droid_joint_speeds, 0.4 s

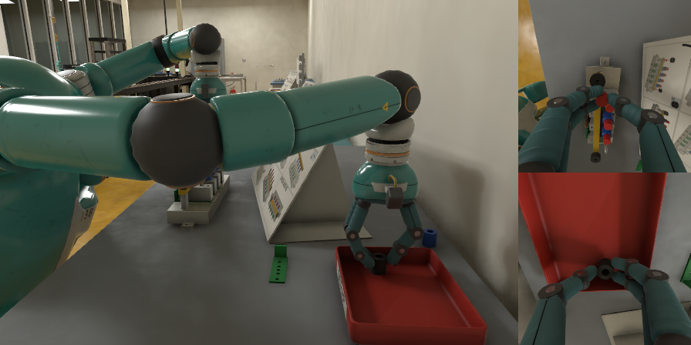R joints 98 69 -60 70 89 -95 -140, 614 -357 33, 0 1 -100, -95 30 0, 20, tips 0 -19 145, 12 17 147, -12 18 147. L joints 126 72 -76 120 111 -92 -121, 417 147 135, 1 0 -100, 95 -30 1, 6, tips 0 12 145, 12 -10 146, -12 -13 147. Torso joints 388. Base. Camera 321 -855 317, 21 94 -27, 98 -22 -2

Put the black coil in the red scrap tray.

[0.06, 0.01, 0.02, -0.01, 0.01, -0.08, 0.01, 0.80, 0.000, 0.000, 0.000, 0.000, 0.003, 0.000, 0.000, 0.000, 0.000, 0.00, 0.00, 0.00, 0.00, 0.00, 0.00, 0.00, 1.00, 0.000, 0.000, 0.000, 0.000, 0.000, 0.000, 0.000, 0.000, 0.000, 0.000, 0.000, 0.000, 0.000]
